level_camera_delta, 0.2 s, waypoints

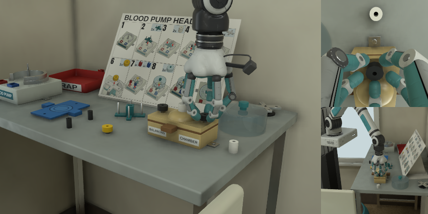R 108 261 787, 0 100 0, -100 0 2, 33, tips 0 -25 147, 24 -8 147, 15 20 146, -13 19 146, -24 -8 147. Base. Camera 337, 1 30 95, 100 -2 0

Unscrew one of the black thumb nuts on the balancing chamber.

R498498500500536500503t500500500i500500500m500500500r496502501l500500500 B500500500
